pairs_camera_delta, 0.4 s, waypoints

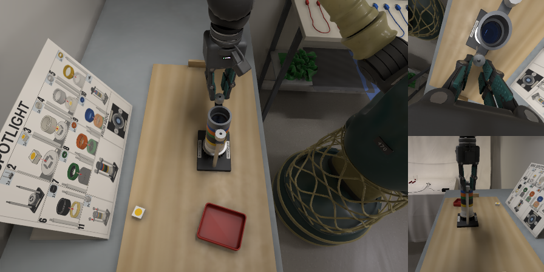R 36 -121 595, -4 52 85, -98 12 -12, 24. Camera 655, 5 -52 -85

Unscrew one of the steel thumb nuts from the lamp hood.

position x=-13 y=+6 z=-5 rotation rx=+1.9 ry=-23.8 rz=-38.5 grip=-7
